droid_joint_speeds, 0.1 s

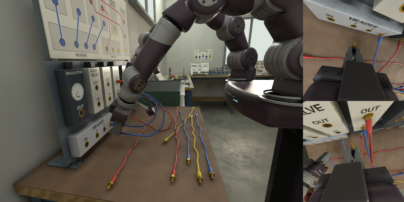R joints -25 30 20 74 -19 34 39, 584 10 215, 43 0 -90, 0 -100 0, 12. L joints 4 24 53 65 45 17 -41, 581 176 86, 44 -18 -88, 1 -98 21, 12. Torso joints 764. Base. Camera 334 647 330, 22 -94 -25, -98 -21 -4

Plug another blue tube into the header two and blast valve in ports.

[0.00, 0.00, 0.00, 0.00, 0.01, 0.00, -0.01, 1.00, -0.15, 0.23, -0.24, -0.01, -0.14, -0.05, 0.27, 1.00, 0.000, 0.000, 0.000, 0.00]
